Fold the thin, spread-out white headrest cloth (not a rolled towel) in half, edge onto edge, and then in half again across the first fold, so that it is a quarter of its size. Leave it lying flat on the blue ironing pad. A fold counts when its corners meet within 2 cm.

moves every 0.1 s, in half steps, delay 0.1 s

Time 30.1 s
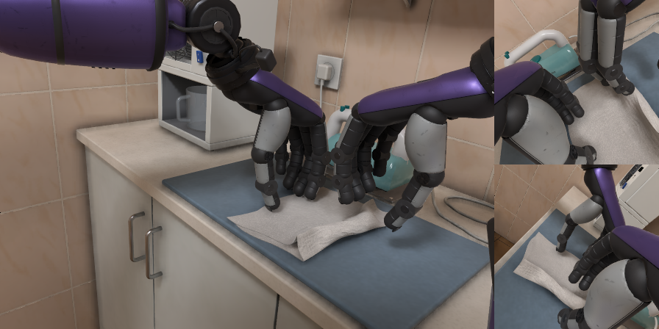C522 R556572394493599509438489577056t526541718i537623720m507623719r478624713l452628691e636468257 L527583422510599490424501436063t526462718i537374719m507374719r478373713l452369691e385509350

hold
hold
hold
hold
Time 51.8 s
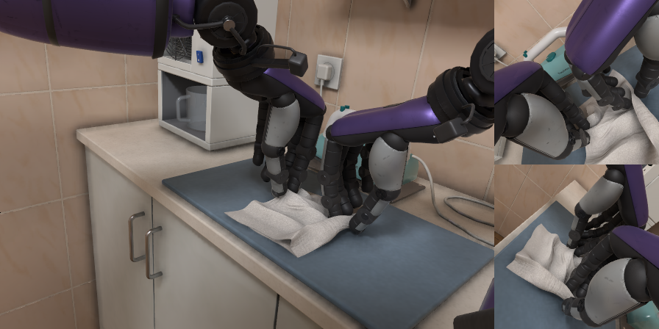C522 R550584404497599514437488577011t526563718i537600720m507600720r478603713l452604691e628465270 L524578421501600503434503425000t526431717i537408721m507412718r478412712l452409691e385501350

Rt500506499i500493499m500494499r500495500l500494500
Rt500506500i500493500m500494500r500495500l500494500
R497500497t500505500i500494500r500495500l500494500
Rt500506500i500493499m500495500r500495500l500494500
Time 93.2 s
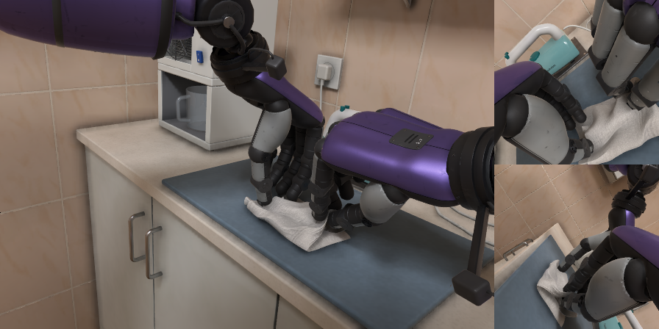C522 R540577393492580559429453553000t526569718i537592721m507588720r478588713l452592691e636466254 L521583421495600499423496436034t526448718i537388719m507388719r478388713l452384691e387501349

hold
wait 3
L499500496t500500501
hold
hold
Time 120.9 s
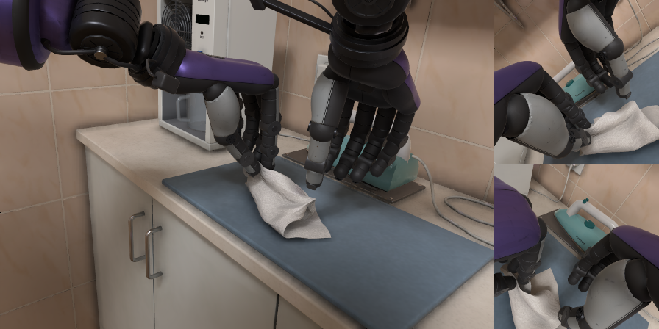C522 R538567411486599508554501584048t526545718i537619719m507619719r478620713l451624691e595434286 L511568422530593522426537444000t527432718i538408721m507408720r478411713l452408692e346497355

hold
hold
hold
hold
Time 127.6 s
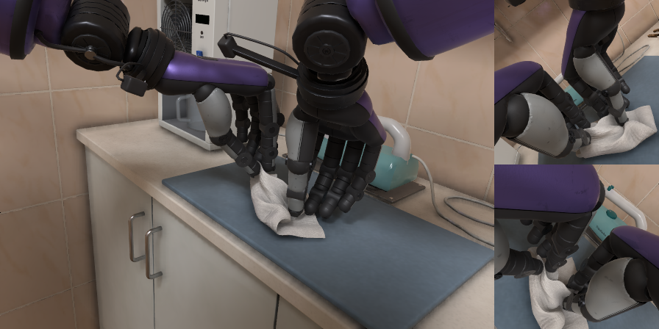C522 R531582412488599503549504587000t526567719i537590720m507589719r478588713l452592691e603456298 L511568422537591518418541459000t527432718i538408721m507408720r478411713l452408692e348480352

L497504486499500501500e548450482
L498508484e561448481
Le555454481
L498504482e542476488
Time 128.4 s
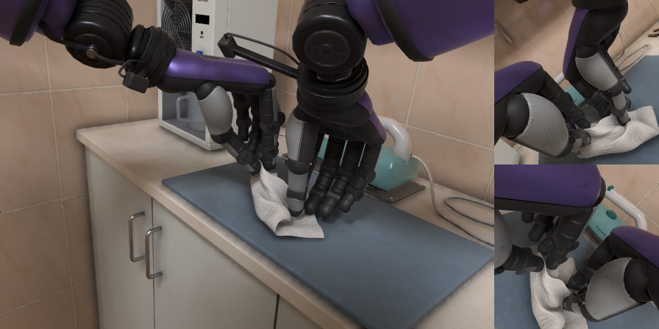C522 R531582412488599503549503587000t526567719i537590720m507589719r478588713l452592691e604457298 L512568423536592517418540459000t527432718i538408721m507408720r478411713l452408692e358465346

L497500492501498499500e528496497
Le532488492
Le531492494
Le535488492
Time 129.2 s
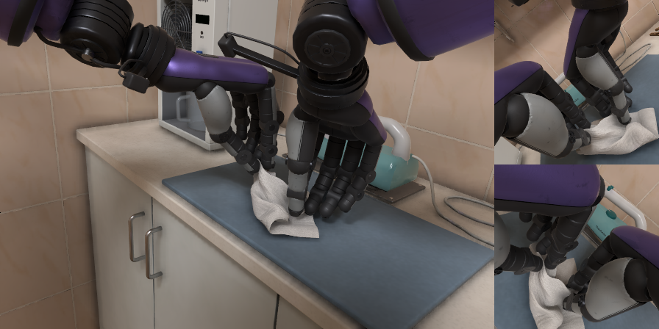C522 R531582412488599503549503587000t526567719i537590720m507589719r478588713l452592691e604457298 L511568423536592519418540459000t527432718i538408721m507408720r478412713l452408692e355466347

R493470487508504494500e483500514 L498502493501504499500e538490492
R490464485510504493500e495512514 L498504493500504497500e538490492
R488466480513504493500e496520518 L497504494500504497500e534500497
R484474479514504491500e488514521 L497504497501506499500e528508500
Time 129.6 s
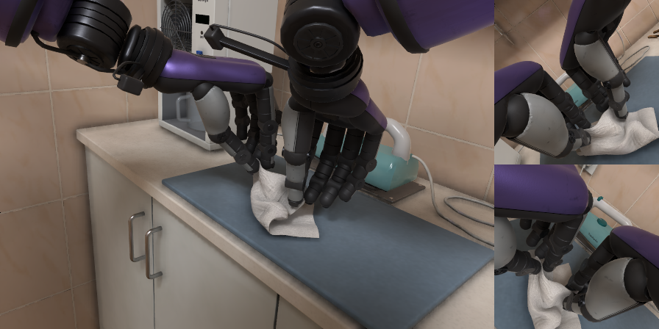C522 R529575410492599512551494586000t526567719i537590720m507589719r478588713l452592691e604456297 L511568423538591518418542461000t527432718i538408721m507408720r478412713l452408692e356465347

R481480476513504490500 L496502501501504499500e525512502
R478480476511504491500 L496502501501504499500
R478480473513504493500 L497498503501504496500
R477486472511504491500e476516533 L496500504501504496500
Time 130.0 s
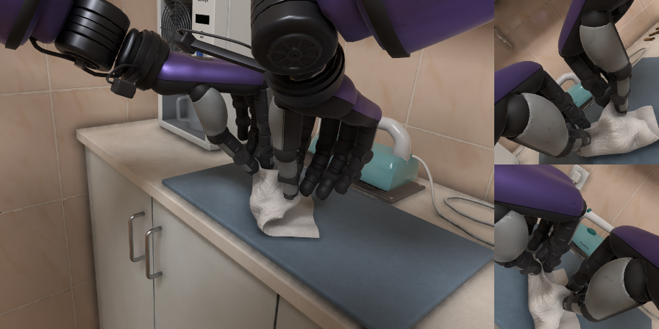C522 R526570406499597524554480582000t526567719i537590720m507589719r478588713l452592691e603454298 L511568424540590518417543465000t527432718i538408721m507408720r478412713l452408692e356466347

R478492473510504493500e482532536 L496502504501504496500
R481498476508504494500e484528534 L497502506501504496500
R484498479506502497500e478516529 L496502504
R487496482503502497500e479510524 L496498504501500499500
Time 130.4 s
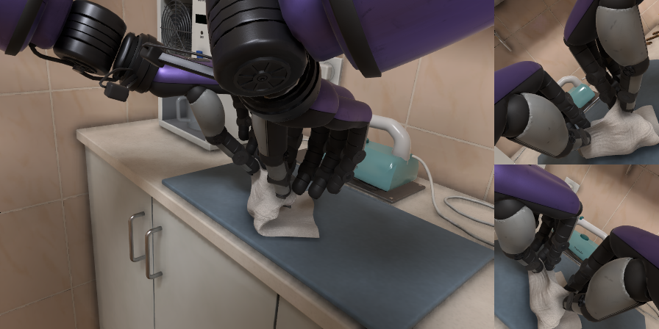C522 R522569402505594533555470578000t526568719i537590721m507588719r478588713l452592691e600457302 L511569425543589516417546469000t527432718i538408721m507408720r478412713l452408692e354469348

L496500504501500499500
hold
hold
hold
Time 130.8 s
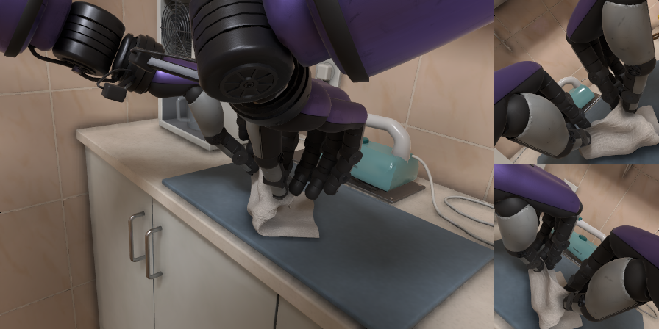C522 R521569401506594533555469577000t526568719i537590721m507588718r478588713l452592691e597456304 L510569425544589516417547469000t527432718i538408721m507407720r478412713l452408692e354470349

hold
hold
hold
R504498496503498497500 L503500503
R508498494508500494500 L509502503
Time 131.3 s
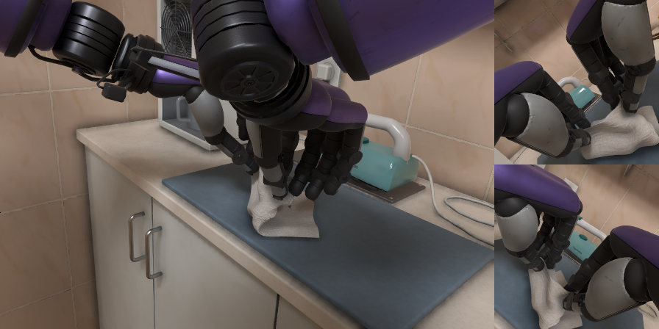C522 R521569401506594533555469577000t526568719i537590721m507588718r478588713l452592691e597456304 L510569425544589516417547469000t527432718i538408721m507407720r478412713l452408692e354470349

R513502496511500491500e493526521 L516504501503498497500
R515506496511500491500e500540523 L520506503
R515510496511500491500e503544523 L518510504503500497500
R515508493514500491500e495542526 L520508500
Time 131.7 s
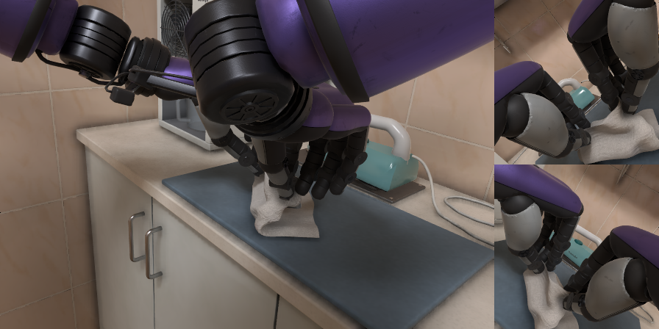C522 R524569401512591539553461575000t526568719i537590721m507588718r478588713l452592691e597459305 L514569425544588516418547469000t527432718i538408721m507407720r478412713l452409692e356473349

R513512490514500491500e488536527 L520510497503498497500
R508514491513502490500e479534533 L518512495504498496500
R506520494511502491500e481542534 L513518496
R501524493510500493500e489550531 L508522494
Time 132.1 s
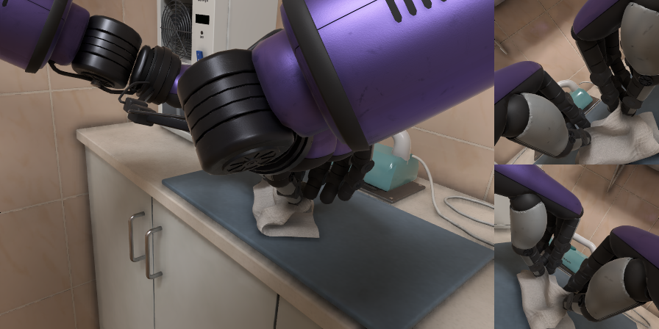C522 R527571401518586549551450570000t526568719i537590721m507588718r478588713l452592691e596465309 L519571424546587517418549470000t527432718i538408721m507407720r478412713l452408692e357478351

R497526489e495550526 L503522491
R493522487501500499500e495552523 L500516489
R486520486e497548520 L493516490
R484516488497500500500e495538517 L494512492
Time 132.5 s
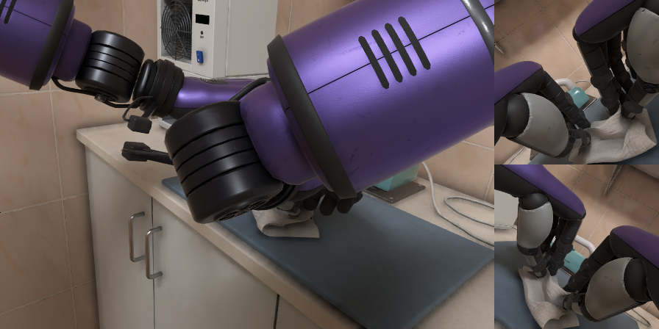C522 R527576400521582552549445567000t526568719i537590721m507588718r478588713l452592691e596474314 L520576423546587518418550470000t527432718i538408721m507407720r478412713l452408692e356485353

R484514488494500503500e497526511 L496512490
R484508488493500504500e499518507 L497508492
R487504487493500504500 L497504494
R490502490494500503500 L497504494
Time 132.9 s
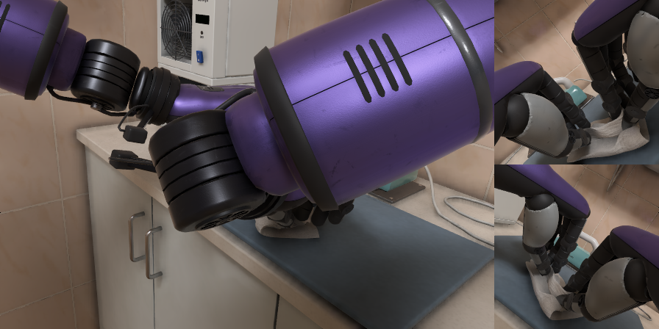C522 R524580398520584550550447569000t526568719i537590721m507588718r478588713l452592691e595479316 L519578422547587518419550470000t527432718i538408721m507407720r478412713l452408692e353489353

R493500493496498501500
hold
hold
Lm501508496
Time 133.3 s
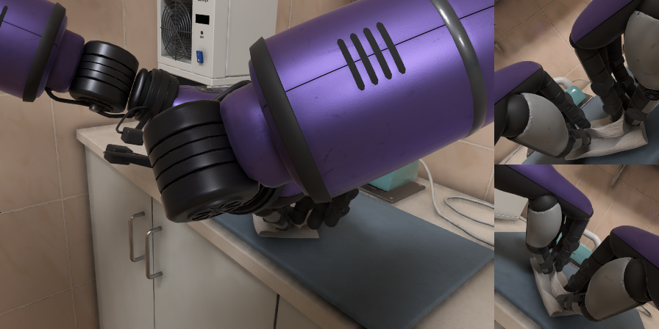C522 R523580397520586547551450570000t526568719i537591721m507587718r478588713l452592691e595478316 L519578421547587518419550470000t527432718i538408721m507407720r478412713l452408692e352489354

hold
R500498497499500501500
R504498499496500504500 L501500501
R507498501490500507500 L504500504
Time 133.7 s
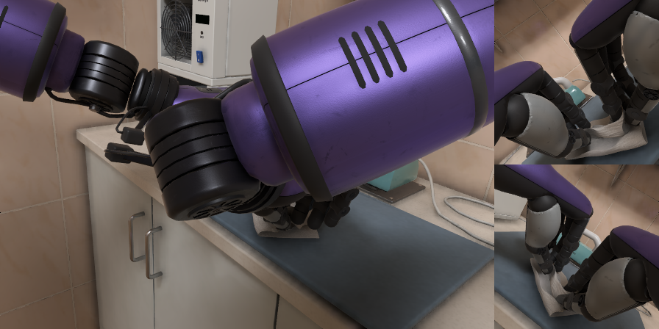C522 R523580397519586547551451570000t526568719i537591721m507587718r478588713l452592691e595478316 L519578421547587517419550470000t527432718i538408721m507407720r478412713l452408692e352489354

R513498504485498510500 L507502504500500503500
R517496505482498513500 L507500504
R518494507482498516500 L509498506500498503500
R517496508482498516500 L506500506499498504500
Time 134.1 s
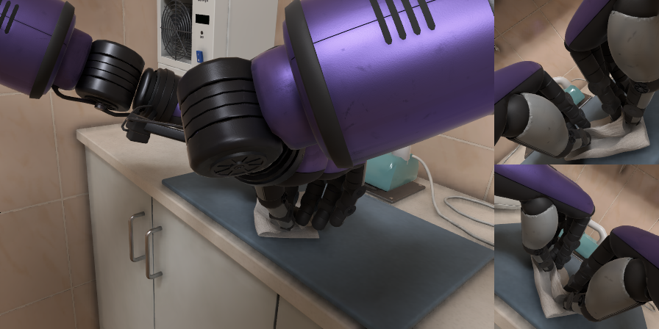C522 R525581398512592536555463575000t526568719i537590721m507587718r478588713l452592691e601477311 L520579422546587516418549471000t527432718i538408721m507407720r478412713l452408692e356486353

R517496508483500514500e525488474 L509500506
R518496507485500513500e512474479 L509498506500498503500
R516494507485500513500e512484481 L504498504501498504500
R516494507486500512500e511500489 L506498503
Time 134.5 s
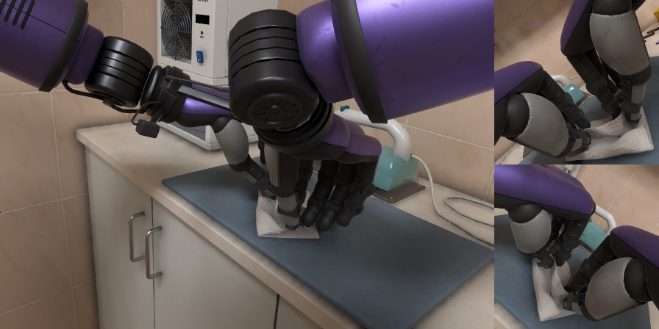C522 R528581399502597523558480579000t526568719i537590721m507587718r478588713l452592691e608472303 L522580423544589515417546470000t527432718i538408721m507407720r478412713l452408692e363481351

R513498504490500510500 L506498503
R507496504494498506500 L504502501500500503500
R504494501497498503500 L500500500
R503494497501500501500
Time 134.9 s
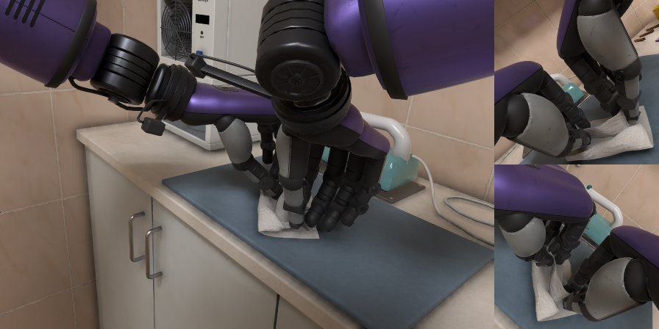C522 R530581401496599515558490581000t526569719i537591721m507586718r478588713l452592691e611471299 L523580424543589515416545470000t527432718i538408721m507407720r478412713l452408692e367478350

hold
hold
hold
R504498499
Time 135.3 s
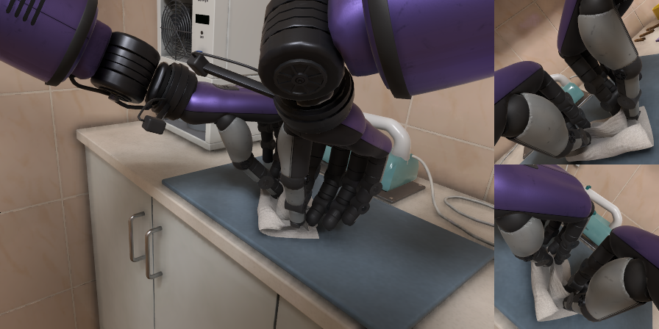C522 R530581400496599516559490580000t526569719i537591721m507586718r478588713l452592691e612472299 L523579424542589515416545470000t527432718i538408721m507407720r478412713l452408692e367478350

R508498500501502499500
R513500498503502497500
R514500497506502497500
R513500498
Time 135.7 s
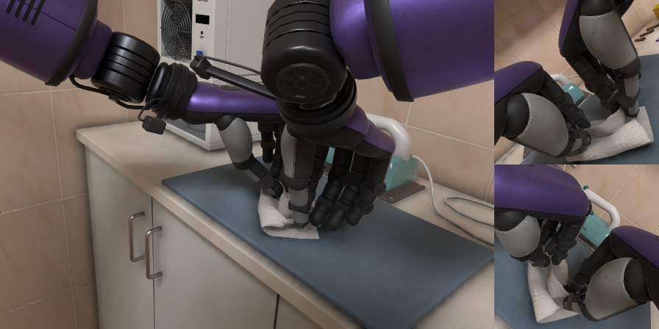C522 R532581401497599517559488580000t526569719i537591721m507586718r478588713l452592691e612472298 L523579424542589515416545470000t527432718i538408721m507407720r478412713l452408692e367478350

R510500498501502499500
hold
hold
hold
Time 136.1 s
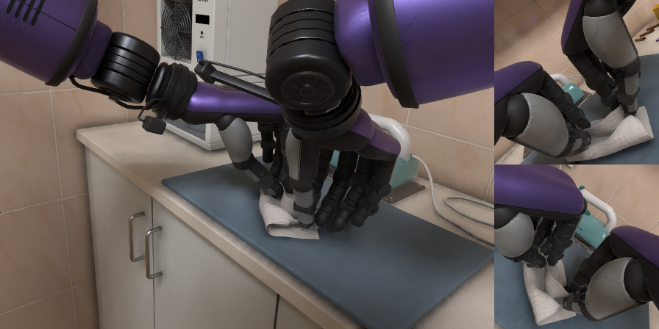C522 R534581401498598518560486579000t526568719i537590721m507586718r478588713l452592691e613472298 L523579424542589515416545470000t527432718i538408721m507407720r478412713l452408692e367478350

R500496497i498485494
R500496497t502519493i499491496m500503500r500505500l500505500
R500494497t501502497i499504499m500513501r500511500l501509500
Rt501490499i499512499m500520502r500516500l500518500
R500494497t501487500i500517499m500517501r500515500l500513500
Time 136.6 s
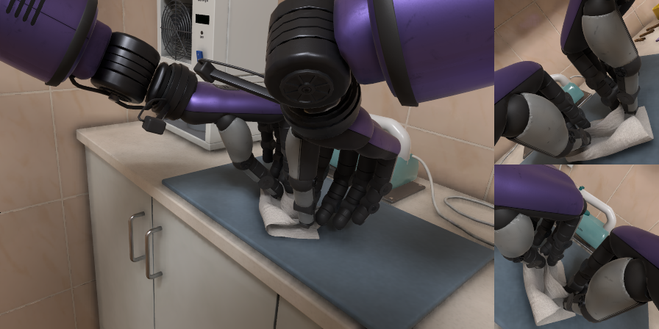C522 R534581401498598518560486579000t525569718i537591721m507590718r478593713l452596691e612472298 L523579424542589515416545470000t527432718i538408721m507407720r478412713l452408692e367478350

Rt501487501i500515499m500511501l500510500
R499496496t500496500i500507500m500504500
Ri500501500m500501500
Ri500499500m500499500
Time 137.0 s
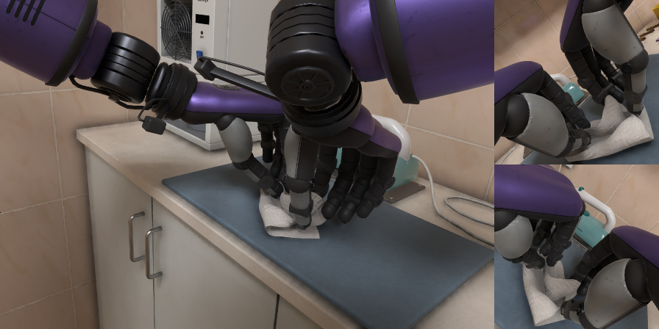C522 R534580401498598518560486579026t526556717i536608719m507608719r478608713l452611691e613471297 L523579424542589515416545470000t527432718i538408721m507407720r478412713l452408692e367478350

hold
R501496499t500503500r500495500l500495500
R503484497500496500500t500506499i500498500
R507470496499492501500t501507498i500497499
R520452494496486501500t500498500i500500501r500504500l500504500
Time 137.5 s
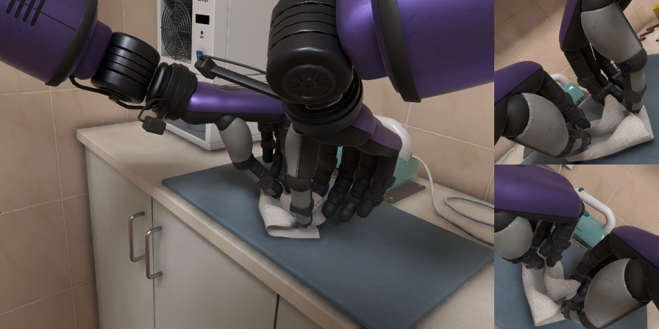C522 R534579401498598518559486579022t526559717i537607719m507607719r478604713l452608691e613471296 L523579424542589515416545470000t527432718i538408721m507407720r478412713l452408692e367478350

R531442491493476502500i500501500
R537448488494470503500e546494436
R539460488497468503500t500498501e540492436
R539470488500468500500
